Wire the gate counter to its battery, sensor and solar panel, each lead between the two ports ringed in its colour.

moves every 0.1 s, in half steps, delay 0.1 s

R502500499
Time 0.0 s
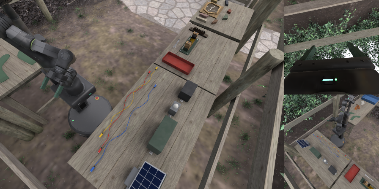C560 R374678351458545421585488448110e316622420

B504502501
B514505502
B527511504
B539516507
B548520509
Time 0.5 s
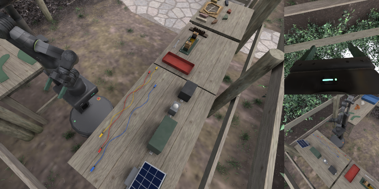C560 R385678348459545421585488449110e328622417

B553522509
B555522509
B553521510
B547519509
B539516507
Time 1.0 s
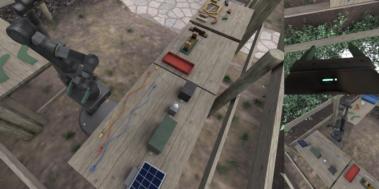C560 R418678341462545419587488452110e357622407

B528512505
B515506503
hold
hold
hold
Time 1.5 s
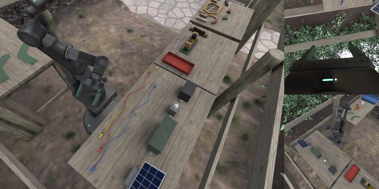C560 R427678339463545419587488453110e366622405

hold
hold
R512508504501496497460
R528518510502492495460
R549532519505486491460
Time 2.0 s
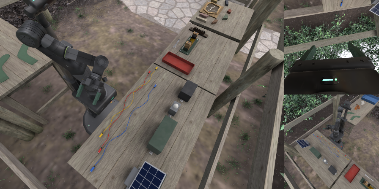C560 R429680341466546418589487456099e366622402

R569546530508482488460
R585558543511478485460
R593568553514476481464
R593572557517478478500
R592572560520482475500
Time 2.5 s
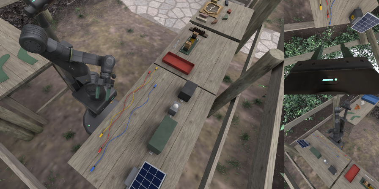C560 R451696352490558419593476472038e380616388

R592574560522484474500
R593574559524486473500
R594572561525488470500
R594572561528490469500
R593572559536492468500
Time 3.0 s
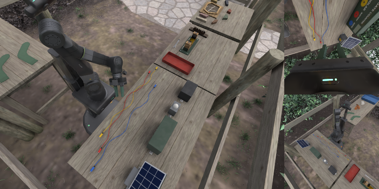C560 R476716369517573433587457475034e404610394

R593568559543494467500
R589558559545496468500
R586550557549498471500
R580544558552496474500
R576540558554496478500
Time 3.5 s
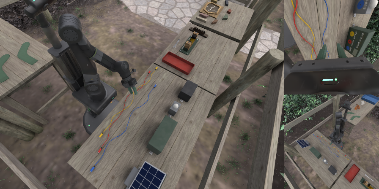C560 R500732385540586468575450457034e422609400

R570540560554492484500
R567540559555490486500
R570538555555488486500
R575534556555486486500
R579528556556486488500
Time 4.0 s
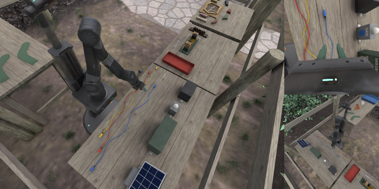C560 R519743402551584517574466442034e447613399

R582524557555488492500
R578526559552488500500
R569530556548488506500
R548538547537490511500
R530542535523494510500
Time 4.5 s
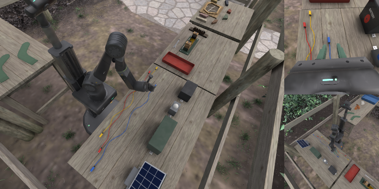C560 R538751417546569556580494441034e477627392

R516532524511496506500
R507520512
R502510504
hold
hold
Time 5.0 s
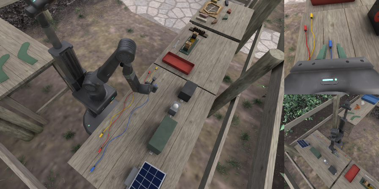C560 R541757421543568560582500442034e484633392

hold
hold
R497498499
R495496498
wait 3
R500506506
R503514512
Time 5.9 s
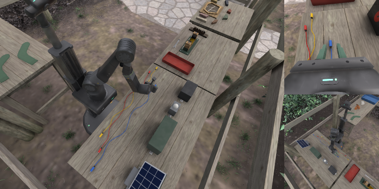C560 R541757421543568560582500442034e485633392

R507526521501498502500
R509534527
R509538527502498499500
R510536524501496497500
R508530518
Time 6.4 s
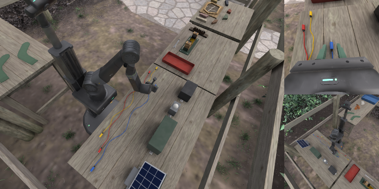C560 R543766427541567561583501444034e493641397

R505524513
R503516507
R500508504
R499502503
hold
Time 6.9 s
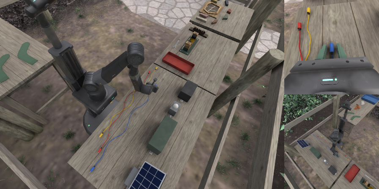C560 R545771430541567562583500444034e497644400

hold
R498500501500500500466
hold
hold
hold
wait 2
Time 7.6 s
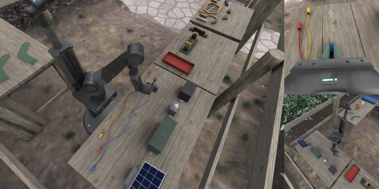C560 R545771430541567562583500444012e497644400

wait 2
R497486499
R501470497500504500500
R506452489500516500500
R511442480499530498500
R512454467498542496500
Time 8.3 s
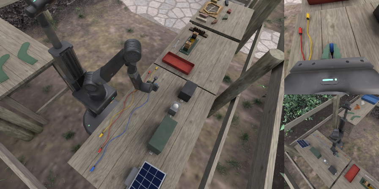C560 R547762428549567556576500435012e489637401

R511474459499548498500
R511486454497550499500
R511488452497550497500
R510490451497548497500
R509492449497546499500
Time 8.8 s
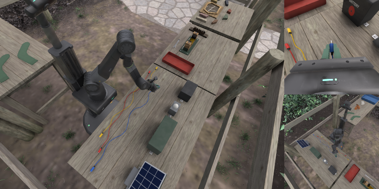C560 R550757415570566528539497408012e482631410

R508494447499546498500
R509494444501546497500
R508496445502544499500
R508498445503542501500
R508500447503540501500
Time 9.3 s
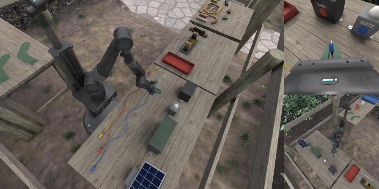C560 R553756401576565498499499400012e479629411

R508500447502538499500
R510500446502540499500
R512502445503542501500
R515506446501544502500
R517508446501542502500
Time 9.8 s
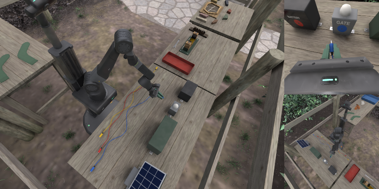C560 R557756386570565470461500408012e481630405

R524510449502534504500
R531514455503524503500
R528512467503512501500
R517506482
R506500493
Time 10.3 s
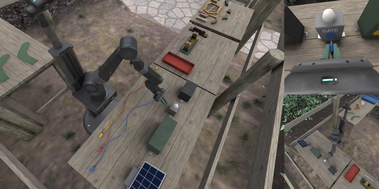C560 R564760376562567459444500417012e487635400

hold
hold
R503502497497500497500
R507504495495500493500
R508504494495500493500
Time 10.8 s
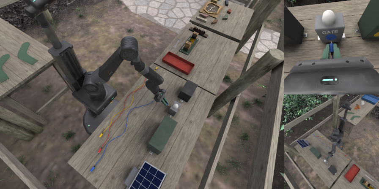C560 R566760376563565458445500417012e489636400

R506502493
R508498492499502498500
R508498492
R510498492
R513498488
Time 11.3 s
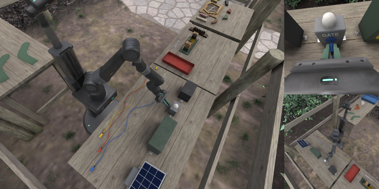C560 R569761374564564457444500417012e491638400

R514498488
R518496486
R518494486
R522496485
R518496486
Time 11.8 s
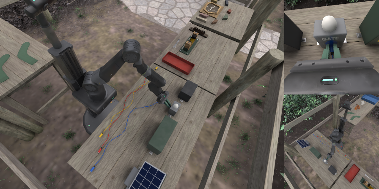C560 R571761372563565457444500417012e492639398

hold
hold
R506496493
R499496498
R496496502
R494496502
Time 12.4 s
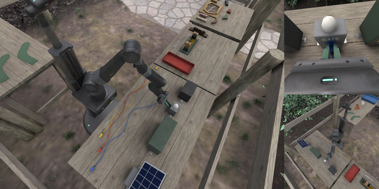C560 R571761372563565457444500417012e491639398

R494496500
hold
hold
R496498500500500500500
hold
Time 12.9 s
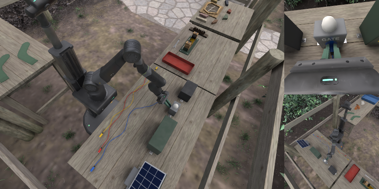C560 R571761372563564457444500417012e491639398

R496498502
hold
R497498499
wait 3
R497498499500500500522
hold
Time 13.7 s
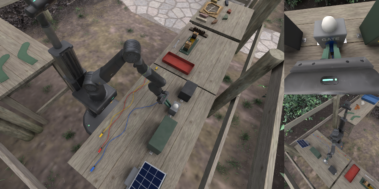C560 R571761372563565457444500417012e491639398

hold
hold
hold
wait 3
R487486505499500498500
R473474507498502496500
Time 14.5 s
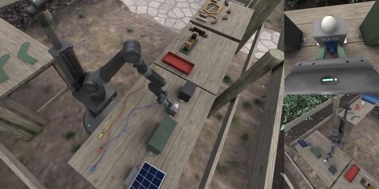C560 R571760372564564457444500417034e491638398

R448462495499510498500
R427458476500520500500
R410464449503530501500
R400474426503536501500
R397484413502538499500
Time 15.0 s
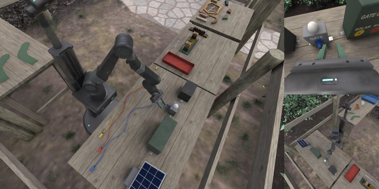C560 R551751363554564445428501431034e478628396

R398488410500536500500
R399490412501534502500
R399490412501534502500
R399492412501534502500
R399494412501532502500
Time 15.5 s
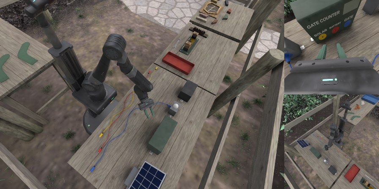C560 R523749338533565432410501457034e468623386

R399496412501532502500
R399496412501532502500
R399496412501534502500
R398496414501534502500
R399498416500534500500
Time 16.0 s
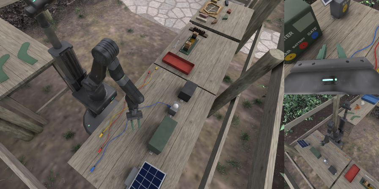C560 R496748314510567426401500487034e459621374

R399500416500532500500
R399500416498532501500
R399500416498532501500
R399502418498532501500
R397502419498532501500
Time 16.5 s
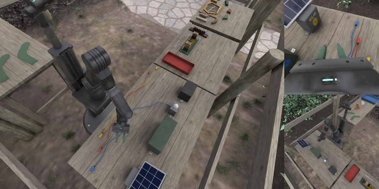C560 R468748291488566426401500517034e450622360

R399502418498532501500
R400504420500534500500
R404510425500534500500
R411514431499532498500
R429522443499526498500
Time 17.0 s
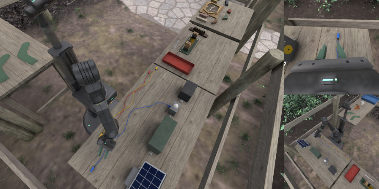C560 R441751270466566434411501546034e441627345

R450528458499518498500
R472524475
R487518488500502500500
R495508498
hold
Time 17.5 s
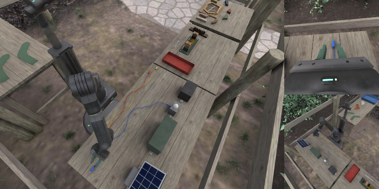C560 R433757262461567437416501554034e440632336

hold
hold
hold
R502498504
R504498505
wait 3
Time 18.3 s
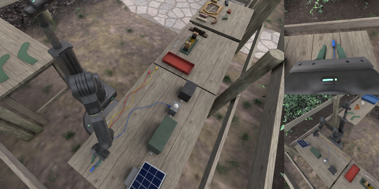C560 R434757263461567437416501554034e440632337

R496504500
R490512496500502500500
R483524490
R481534484501502502500
R480538482501504502500
R482536482
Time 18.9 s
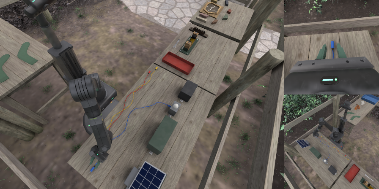C560 R430764259459567438417501556034e440638329

R485530485
R490522491
R494514496499500503500
R497508499
R500504500500500500500
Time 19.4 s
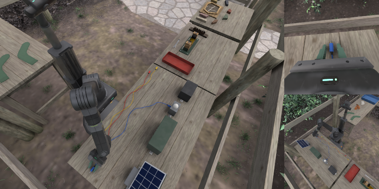C560 R427770256458566438417500556034e441643324

hold
hold
R499498503500500500466
hold
hold
hold
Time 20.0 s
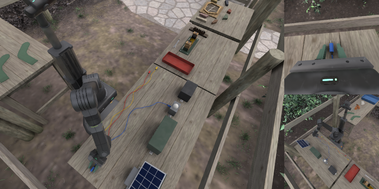C560 R427771256458567438417500556021e440643324

hold
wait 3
R501486502
R504470505498498501500
R519452514498486501500
R539442525496474502500
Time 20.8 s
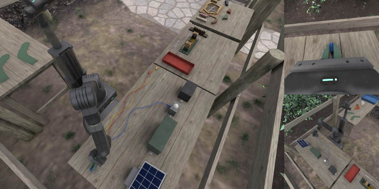C560 R428767256459566437416500554012e440638329

R562452539496460502500
R579470550496450502500
R592480560497448499500
R598484566501448497500
R602488570502446499500
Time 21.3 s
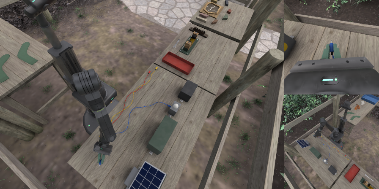C560 R448757269489564424401501515012e446629344

R603492572501446502500
R604496574501448502500
R602498575503450501500
R604500574502450499500
R603500572502450499500
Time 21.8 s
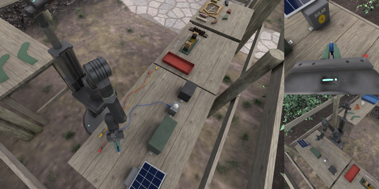C560 R477756289525566429406499466012e457627356

R604500570500448500500
R603502566500448500500
R599506557500448500500
R594508545499452498500
R580512526499464498500
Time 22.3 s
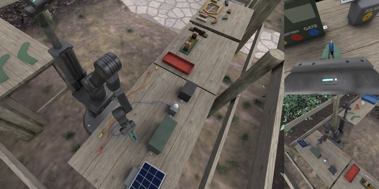C560 R505757306554567449432499427012e467629361

R565514506500478500500
R543510493500488500500
R522506491
R508500494
hold
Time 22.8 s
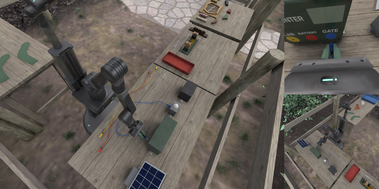C560 R518760307562567458444499417012e472633359

hold
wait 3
R497500499
hold
R497498499
hold
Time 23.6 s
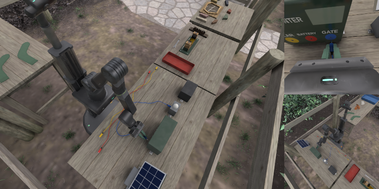C560 R518760306562567458444499417012e472633358

hold
R503502501499500498500
R508504499
R507502497
R506500498
R507498497
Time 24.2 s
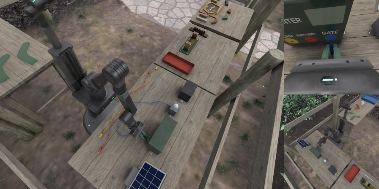C560 R520761306562566458444500417012e473635358

R508498494
R510500494
R513500490
R515498489
R515498489499500498500
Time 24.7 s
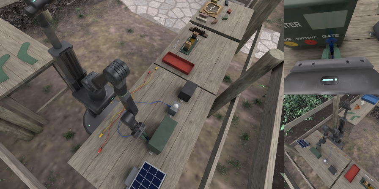C560 R523761304562566458444500417012e474636357

R517498489
R520498485
R517498489
hold
R515498489
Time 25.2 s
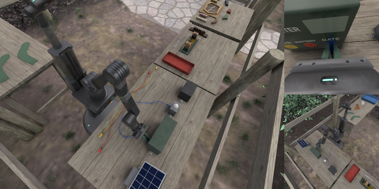C560 R524761303562567459444500417012e474636357

hold
R513498490
R507498495
R500498500
R496498502
R493498503
hold
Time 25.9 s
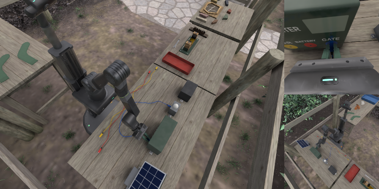C560 R524761303562566458444500417012e475636357

hold
R496498502
hold
hold
R496498502
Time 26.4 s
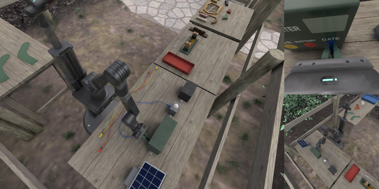C560 R524761303563566458444500417012e475636357

R498498501
hold
hold
hold
R498498501500500500522
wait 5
